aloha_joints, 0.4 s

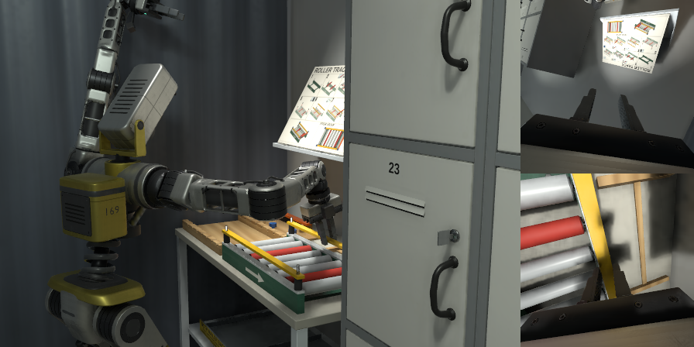R joints 59 92 -53 108 -97 84 -49, 390 -481 95, 24 -11 -97, 88 -41 26, 21. L joints 168 -7 129 18 111 102 163, 312 43 757, 40 -87 -28, 88 45 -13, 41. Torso joints 356. Camera -979 -1347 551, 76 63 -16, 63 -77 -1
[2.931, -0.118, 2.251, 0.318, 1.943, 1.783, 2.840, 0.37, 1.035, 1.610, -0.929, 1.889, -1.693, 1.467, -0.847, 0.19, 0.356]

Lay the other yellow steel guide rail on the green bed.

[2.930, -0.118, 2.251, 0.316, 1.943, 1.782, 2.841, 0.37, 1.031, 1.616, -0.933, 1.890, -1.690, 1.458, -0.850, 0.29, 0.356]
